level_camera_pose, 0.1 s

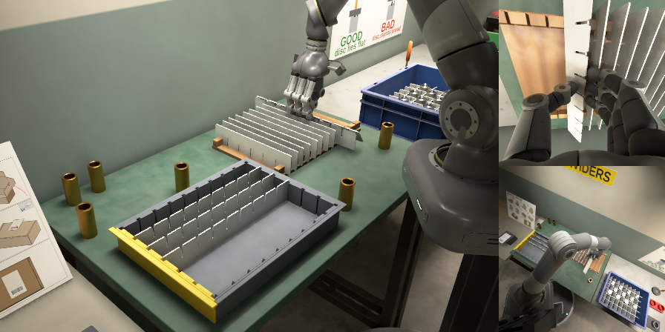R 178 570 1308, -9 99 -10, -66 -14 -74, 15, tips 0 -20 176, 30 19 178, 0 18 178, -30 18 178. Base. Camera 1501, 1 51 86, 100 -2 0
R545642577491599490434486426015t500500500i500500500m500500500r500500500 B500500500

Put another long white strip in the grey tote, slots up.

R545642578491599490434486426016t500499500
